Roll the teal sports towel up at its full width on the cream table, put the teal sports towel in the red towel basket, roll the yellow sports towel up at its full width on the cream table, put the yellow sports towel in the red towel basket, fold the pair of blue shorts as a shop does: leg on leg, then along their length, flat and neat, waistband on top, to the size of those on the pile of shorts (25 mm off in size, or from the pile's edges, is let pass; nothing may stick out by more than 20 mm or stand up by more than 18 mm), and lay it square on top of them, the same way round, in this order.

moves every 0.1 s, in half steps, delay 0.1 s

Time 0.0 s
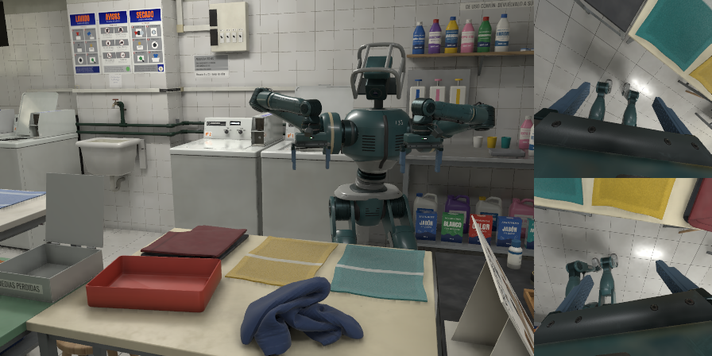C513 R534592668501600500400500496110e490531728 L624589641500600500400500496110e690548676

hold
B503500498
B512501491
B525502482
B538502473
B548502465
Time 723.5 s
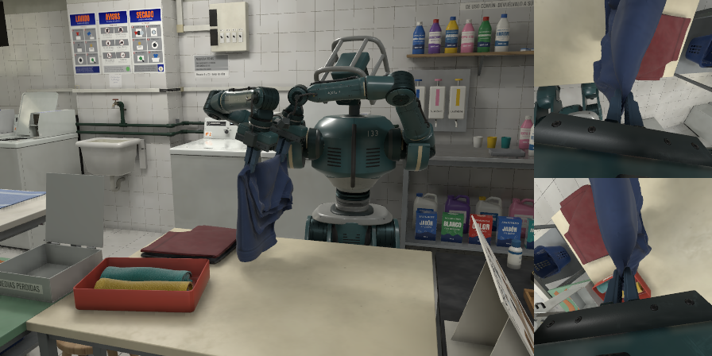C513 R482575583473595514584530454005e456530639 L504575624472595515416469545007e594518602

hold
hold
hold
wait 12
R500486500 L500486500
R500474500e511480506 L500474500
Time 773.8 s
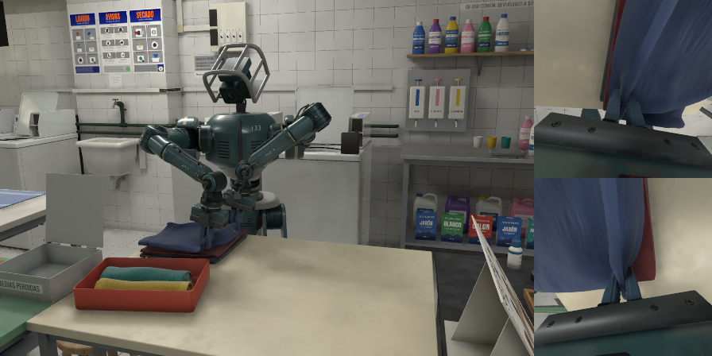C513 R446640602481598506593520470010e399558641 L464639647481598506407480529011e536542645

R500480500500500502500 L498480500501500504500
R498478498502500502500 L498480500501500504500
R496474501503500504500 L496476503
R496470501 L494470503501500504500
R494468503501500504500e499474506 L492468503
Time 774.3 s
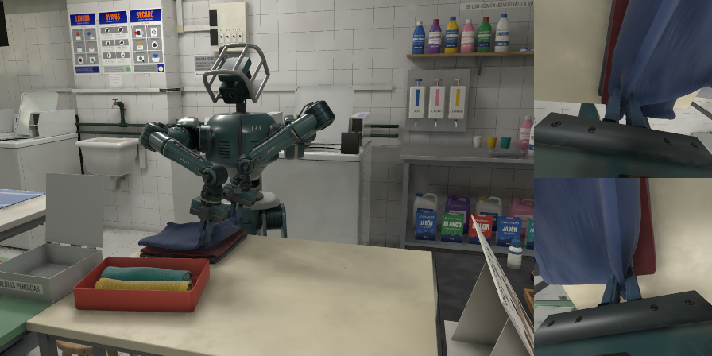C513 R445634602478597508593523471010e400556641 L463633647478597507407477529011e539541646

R492466503 L490468504503500504500
R494466503 L490468502e503484508
R494468503502500502500 L492466501
R494468503503500504500 L490466504500500502500
R492466503 L490468504501500504500
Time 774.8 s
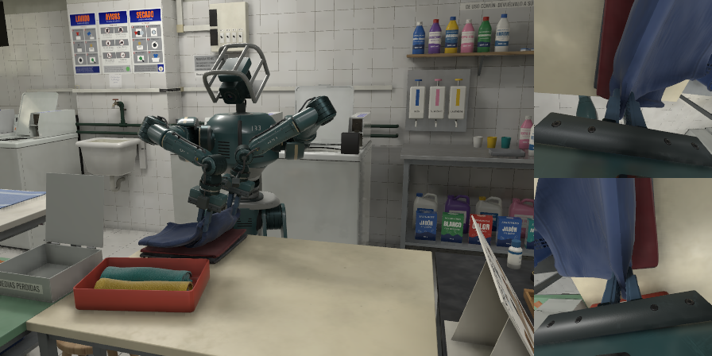C513 R444625603476597508592525471010e399550643 L461625648476597508408475529011e541537648

R492466503501500504500 L492468503501500504500
R492466503 L492466503501500504500
R494466501503500504500 L490466504503500504500
R494466503 L490468502
R494468503500500502500 L490468502500500502500
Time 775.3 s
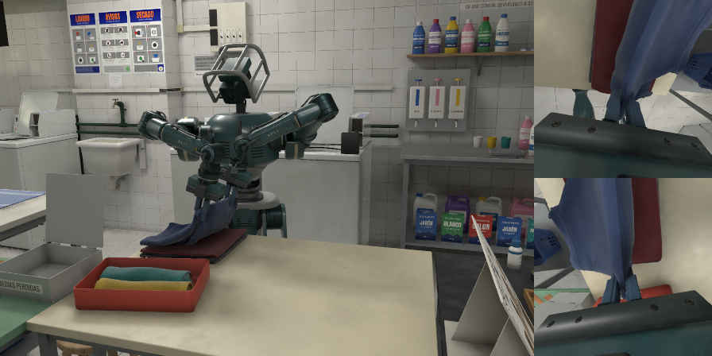C513 R442616603473596509591529471010e398546644 L459616649473596509409471529011e543535650

R492466503500500502500e499478506 L490466504501500504500
R492466503501500504500e501478508 L492466503
R494470503e503482506 L492470503503500504500
R496480503 L494482503
L498492500
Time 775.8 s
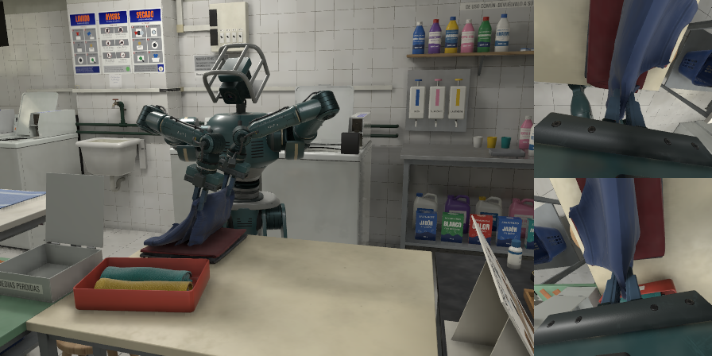C513 R440608604471595510591531471010e398542646 L456608649470595510409469529011e544533651

hold
hold
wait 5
R500498500 L498498502
R492488501 L490488504
R485474505 L483474507
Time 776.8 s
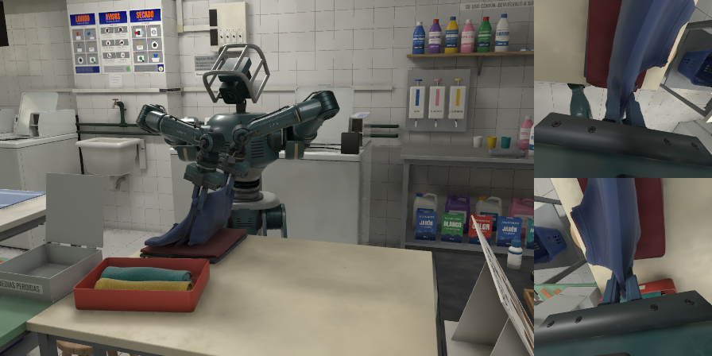C513 R440608604471595510591531471010e397541646 L456607649470595510409469529011e544533651

R479468508500500502500 L477468508
R479468510 L475468508500500502500e483480507
R479468508502500502500 L477468508e483480507
R479468508 L477468508
R479468508 L477468508
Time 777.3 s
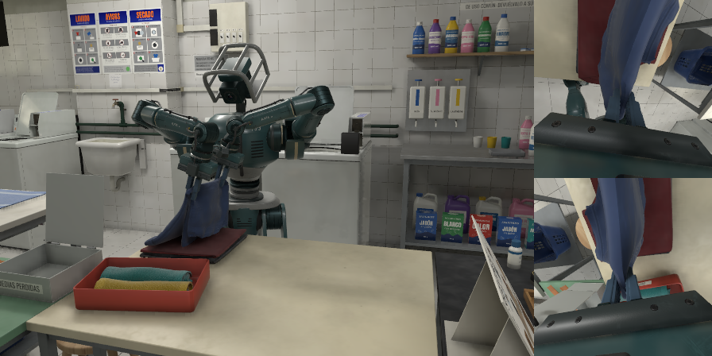C513 R434599606470595510590532471010e392537649 L450599651470595510410468529011e539528653

R479468508 L477468508500500502500
R479468508500500502500 L477468508
R479468508 L477468508
R479468508e488480514 L475468506
R479468508 L477468508500500502500
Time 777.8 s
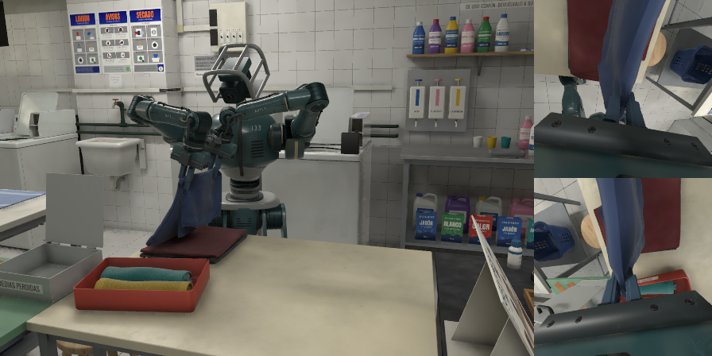C513 R429592608469595510590533471010e389534651 L444591653469595510410467529011e536526654

R479468508 L477468508
R481468507500498502500 L477470508
R479468508 L475468508
R479468508502500502500 L477468508
R479468508 L477468508500500502500
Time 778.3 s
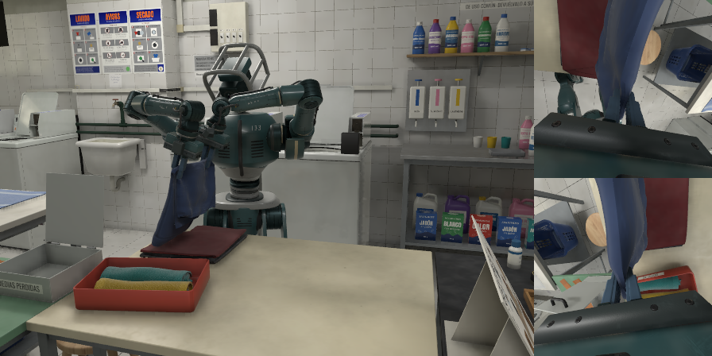C513 R423584610468594510590534472010e385530655 L438583655468594510410467529011e531523655

R479470508500500502500 L477470506e482486511
R473478511500500502500 L471476509500500502500
R468484513501500504500e481488517 L467484511500500502500
R463488512e484478523 L463488512501500504500
R465490512e486476525 L463490512
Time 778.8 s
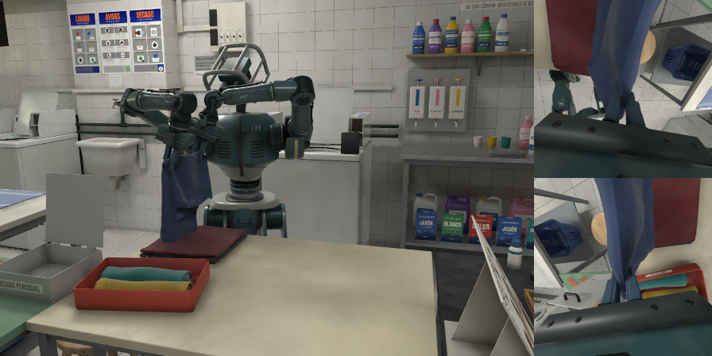C513 R415577612466593511589536472010e380526660 L430577658467594510411465529011e523520657

R465490512502500502500e483486521 L465490512501500504500
R465488512503500504500 L465488512
R465490512 L463488510501498504500
R463488512501500504500 L463490512
R463490512 L465490512501500504500
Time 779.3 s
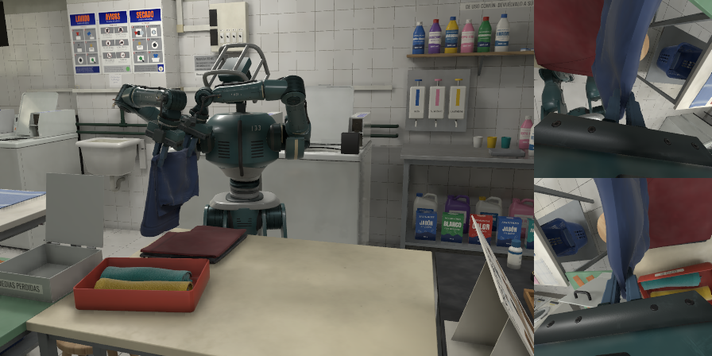C513 R407575615464593512588538472010e375525664 L421575661464593511411463528011e517520658

R465490512500500502500 L465488512
R465490512501500504500 L463488510501500504500
R463488512e483496519 L463488510501500504500
R465488512502500502500e483496519 L465490512
R467490511502500502500e483498517 L467490511501500504500
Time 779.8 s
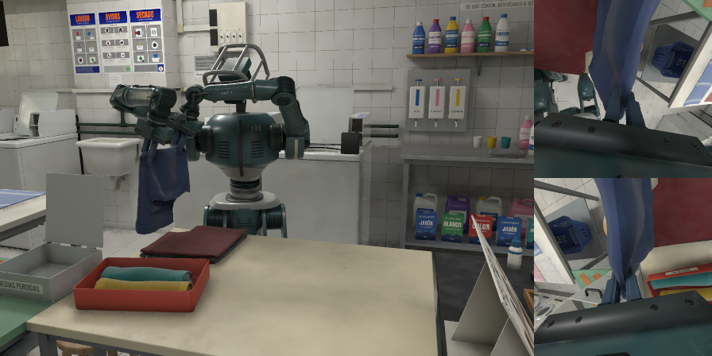C513 R397572618462592512587540472010e369525669 L412572664462592511412461528011e509521659

R479494508 L479492508
hold
hold
hold
L500500500
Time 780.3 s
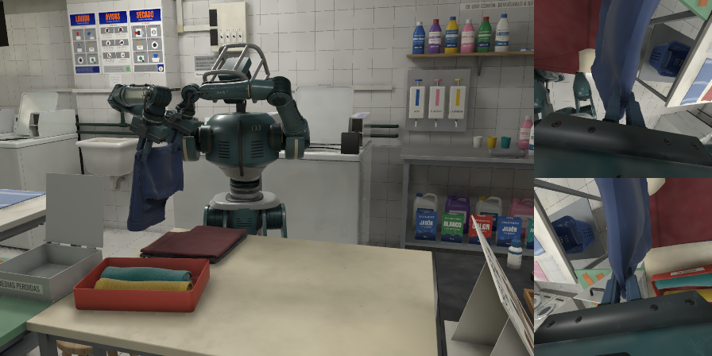C513 R394571619461591513587541472010e367525671 L409571665461591511413459528011e506521660

hold
R500498500
hold
hold
hold
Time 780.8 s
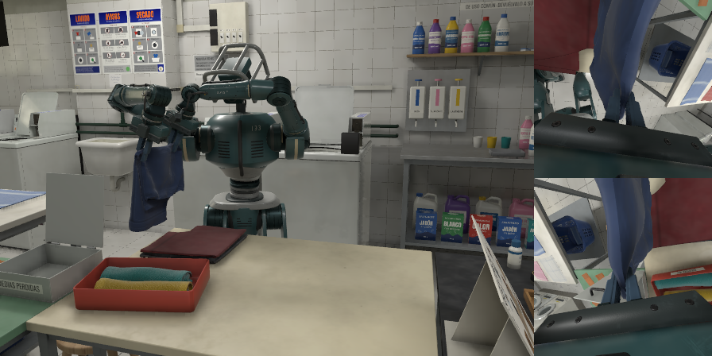C513 R394571619461591513587541472010e367525671 L408571665461591511413459528011e506521660

hold
hold
hold
hold
hold
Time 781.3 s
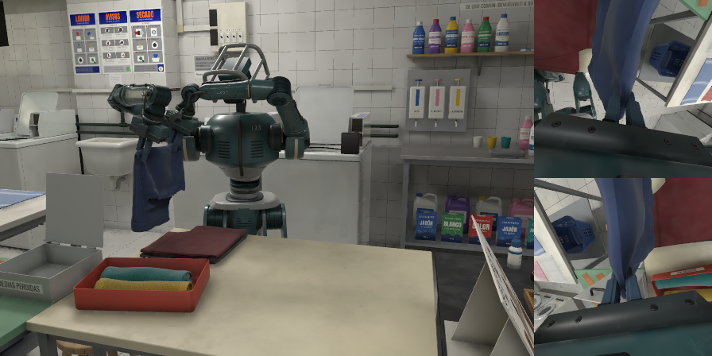C513 R394571619461591513587541472010e367525671 L408571665461591511413459528011e506521660

hold
hold
hold
hold
hold
